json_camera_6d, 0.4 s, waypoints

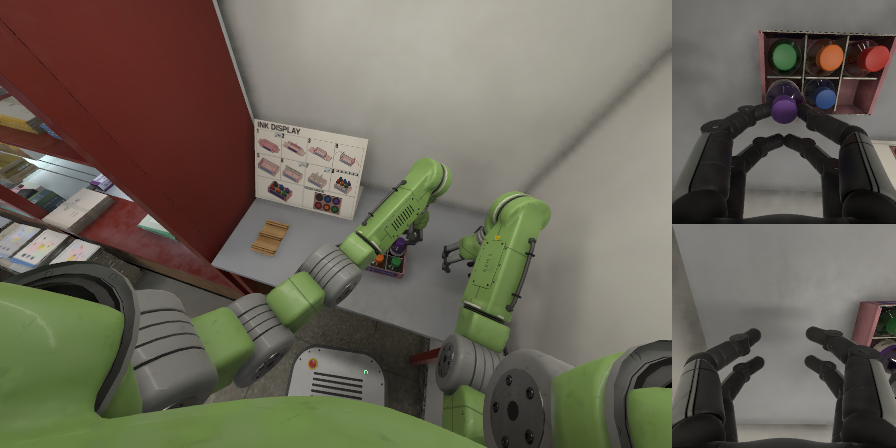R 360 124 651, 0 57 82, -97 -22 15, 48, tips 18 -32 146, 18 32 146, -18 32 147, -18 -32 146. L 209 39 717, -1 57 82, -97 -22 14, 22, tips 19 19 146, 18 -19 146, -18 -6 142, -18 7 142. Base. Camera 717, 0 -57 -82
{"right": {"position": [0.360, 0.124, 0.651], "rotation": [-0.262, 0.794, -0.549, -0.965, -0.217, 0.146], "gripper": 0.048, "thumb": [0.018, -0.032, 0.146], "index": [0.018, 0.032, 0.146], "middle": [-0.018, 0.032, 0.147], "ring": [-0.018, -0.032, 0.146]}, "left": {"position": [0.209, 0.039, 0.717], "rotation": [-0.262, 0.794, -0.548, -0.965, -0.219, 0.144], "gripper": 0.022, "thumb": [0.019, 0.019, 0.146], "index": [0.018, -0.019, 0.146], "middle": [-0.018, -0.006, 0.142], "ring": [-0.018, 0.007, 0.142]}, "base": [0.000, 0.000, 0.000]}

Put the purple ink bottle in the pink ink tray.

{"right": {"position": [0.360, 0.124, 0.651], "rotation": [-0.262, 0.794, -0.549, -0.965, -0.218, 0.145], "gripper": 0.048, "thumb": [0.018, -0.032, 0.146], "index": [0.018, 0.032, 0.146], "middle": [-0.018, 0.032, 0.147], "ring": [-0.018, -0.032, 0.146]}, "left": {"position": [0.209, 0.059, 0.746], "rotation": [-0.262, 0.795, -0.548, -0.965, -0.218, 0.145], "gripper": 0.007, "thumb": [0.019, 0.007, 0.142], "index": [0.018, -0.002, 0.140], "middle": [-0.018, -0.004, 0.141], "ring": [-0.018, 0.003, 0.140]}, "base": [0.000, 0.000, 0.000]}
